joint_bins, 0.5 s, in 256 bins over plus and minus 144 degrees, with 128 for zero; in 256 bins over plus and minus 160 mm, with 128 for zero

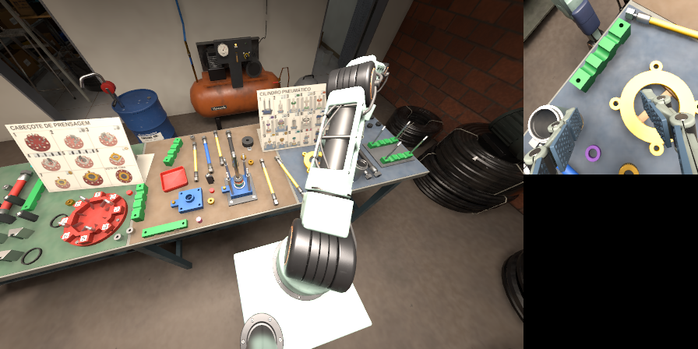R joints 29 62 -30 53 21 98 -14, 419 -362 154, -37 30 -88, 64 77 0, 75. Torso joints 437. Base. Camera -10 115 702, 56 -15 -82, -26 -97 0

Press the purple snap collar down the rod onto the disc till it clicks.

128 128 128 128 128 128 128 139 128 129 107 128
